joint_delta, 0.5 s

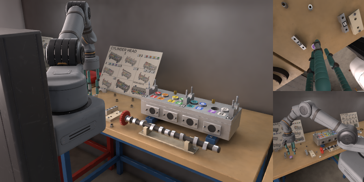R joints -47 8 58 73 -15 58 19, 528 403 900, 0 0 -100, 8 -100 0, 47. Torso joints 822. Base. Camera -318 -538 1359, 75 56 -34, 60 -80 0

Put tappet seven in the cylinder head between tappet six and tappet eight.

R492490539459505495516500 B500500500
